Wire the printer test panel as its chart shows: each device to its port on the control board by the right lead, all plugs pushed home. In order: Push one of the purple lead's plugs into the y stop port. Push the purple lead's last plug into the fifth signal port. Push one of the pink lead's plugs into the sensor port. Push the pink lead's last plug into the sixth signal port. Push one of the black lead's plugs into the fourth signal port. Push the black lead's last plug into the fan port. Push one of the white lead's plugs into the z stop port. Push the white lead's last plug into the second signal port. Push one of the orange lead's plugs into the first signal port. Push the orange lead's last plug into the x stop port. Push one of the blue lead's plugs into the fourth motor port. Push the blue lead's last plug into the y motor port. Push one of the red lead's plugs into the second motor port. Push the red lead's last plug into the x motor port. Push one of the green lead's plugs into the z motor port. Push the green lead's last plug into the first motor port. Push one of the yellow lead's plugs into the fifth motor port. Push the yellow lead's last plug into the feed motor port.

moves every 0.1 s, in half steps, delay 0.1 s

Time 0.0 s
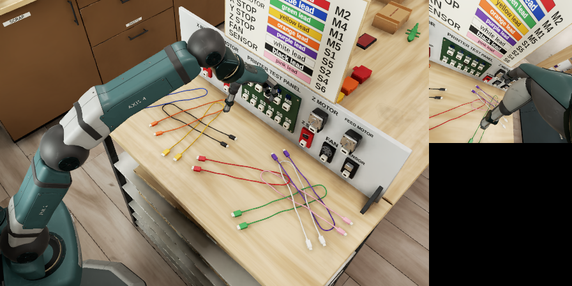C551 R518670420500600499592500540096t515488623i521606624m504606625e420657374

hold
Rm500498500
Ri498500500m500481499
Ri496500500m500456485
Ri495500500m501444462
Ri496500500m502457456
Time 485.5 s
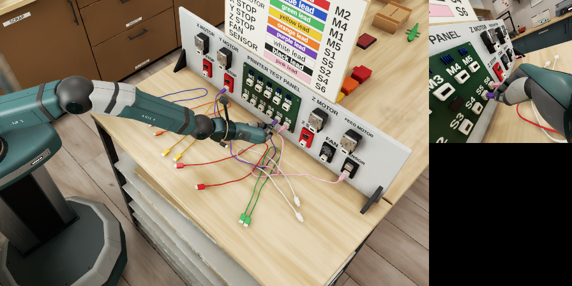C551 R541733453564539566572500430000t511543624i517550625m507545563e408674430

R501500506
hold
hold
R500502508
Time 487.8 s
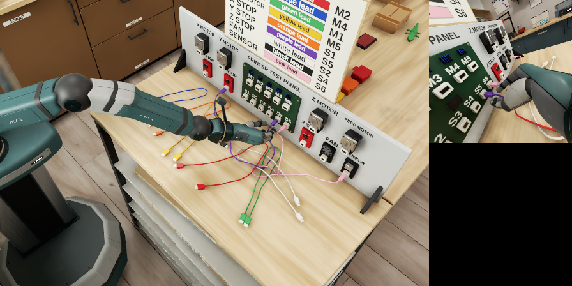C551 R539733453565539566571500430008t515530624i515563626m507544574e408672429

R515498513500498500500
R515496511
hold
R502498502
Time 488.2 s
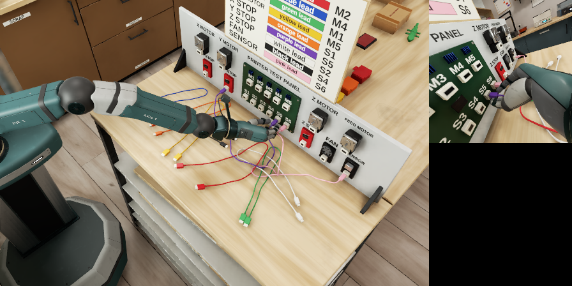C551 R542732455564539566572500431008t515530624i515563626m507544574e409676430

hold
Rt500505500i501494500
hold
Rt500505500i501493500
Rt500505500i500495500
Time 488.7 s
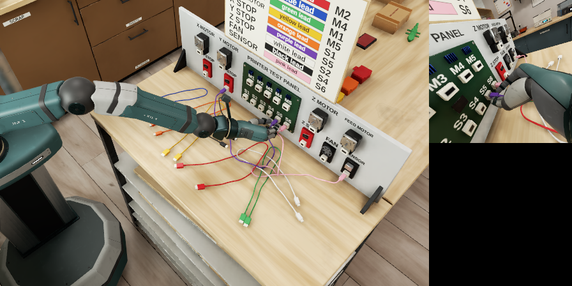C551 R543732455564539566572500431004t515534625i516560626m507544574e409676430

Rt501505499i501494498
Rt502514495i503485494m500500498
Rt503523490i505476489m500500497
Rt503525489i505475488
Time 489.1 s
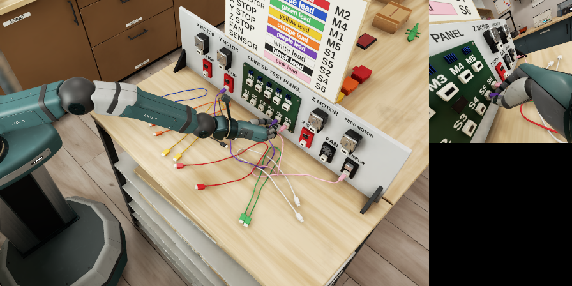C551 R543732455564539566572500431001t515535625i516557626m507544574e409676430

Rt503526489i505474488m500500497
Rt502525489m500500497
Rm500500497
Rm500500497
hold
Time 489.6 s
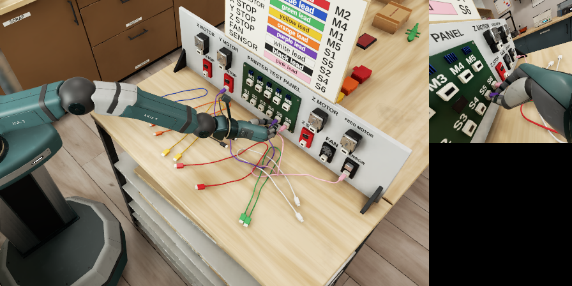C551 R543732455564539566572500431000t515536624i516557626m507544568e409676430

R500500502502500502500t503528487i506470485m500500497
R501500506508502507500t503529486i506469484m500500497
R502500508508502508500m500500497
R504502509506502507500m500500497
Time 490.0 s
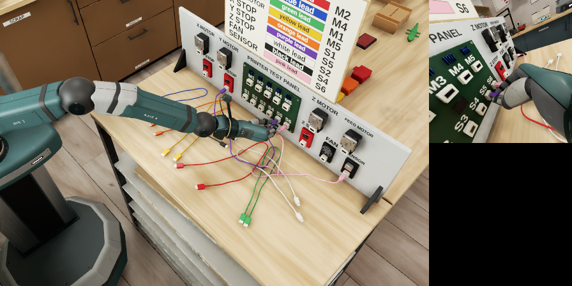C551 R543732455564539567571504430000t515537624i516557626m507544565e409676430

R506502511
R509500512500498498500
R509498514497498497500
R511498520497496497500
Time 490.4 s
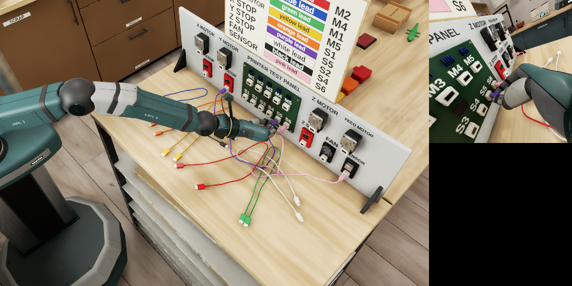C551 R543732456563539567571506430000t513537623i516557626m507544563e409677430

R509500521
R506504519502498502500t507528488m500501500
R506506519505500505500
R508506517506500507500
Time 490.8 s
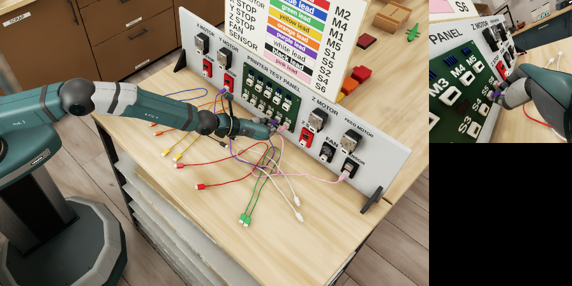C551 R543732456563539567571506430000t512537623i516557626m507545563e409677431

R508506517505500505500t507528487
R508506517500498500500
R508504517
R507504515
